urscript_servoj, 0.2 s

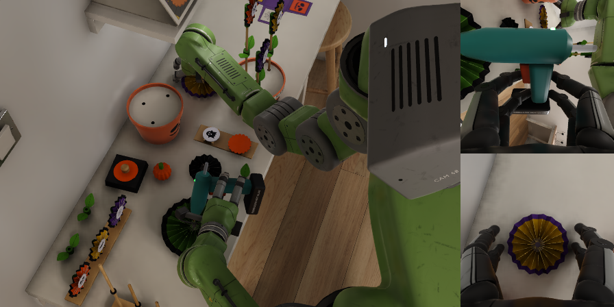R joints 41 22 13 58 11 -88 157, 477 -624 24, 7 -40 -91, -98 -18 0, 122, tips 18 -69 147, 18 69 147, -18 69 147, -18 -69 147. L joints -40 -24 44 72 78 -66 120, 321 -244 113, -4 -91 -41, -14 -40 90, 40, tips 18 27 146, 18 -30 146, -18 -17 147, -18 27 147. Torso joints 740. Base. Camera 187 379 1301, 11 -51 -85, -98 -20 -1
servoj([0.7120, 0.3889, 0.2263, 1.0088, 0.1849, -1.5421, 2.7337]) # right
rq_move(8) # right
set_thumb([0.018, -0.069, 0.147]) # right
set_index([0.018, 0.069, 0.147]) # right
set_middle([-0.018, 0.069, 0.147]) # right
set_ring([-0.018, -0.069, 0.147]) # right
servoj([-0.7027, -0.4243, 0.7621, 1.2526, 1.3569, -1.1553, 2.0925]) # left
rq_move(174) # left
set_thumb([0.018, 0.027, 0.146]) # left
set_index([0.018, -0.030, 0.146]) # left
set_middle([-0.018, -0.017, 0.147]) # left
set_ring([-0.018, 0.027, 0.147]) # left
set_torso([0.740])
set_base([0.000, 0.000, 0.0000])

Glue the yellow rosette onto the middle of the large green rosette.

rq_move(37) # right
set_thumb([0.018, -0.060, 0.147]) # right
set_index([0.018, 0.060, 0.147]) # right
set_middle([-0.018, 0.060, 0.147]) # right
set_ring([-0.018, -0.060, 0.147]) # right
servoj([-0.7020, -0.4250, 0.7632, 1.2533, 1.3581, -1.1567, 2.0943]) # left
rq_move(210) # left
set_thumb([0.018, 0.016, 0.142]) # left
set_index([0.018, -0.014, 0.141]) # left
set_middle([-0.018, 0.005, 0.137]) # left
set_ring([-0.018, 0.011, 0.142]) # left
